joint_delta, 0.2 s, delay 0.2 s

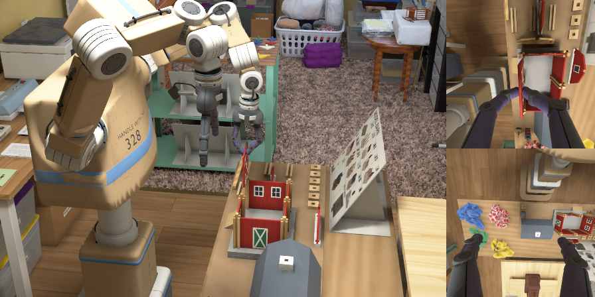R joints 158 18 -126 93 -84 61 57, 335 -234 535, 0 0 -100, 0 100 0, 126, tips 0 -74 146, 0 74 147. L joints 115 30 -114 110 -72 20 -12, 356 233 280, -6 0 -100, 100 1 -6, 0, tips 0 8 145, 0 -7 146. Torso joints 620. Base. Camera 574 -1473 1181, -15 87 -46, 99 16 -1

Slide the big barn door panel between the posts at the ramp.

L474400461304519550407500t500480489i500534477 B500500500
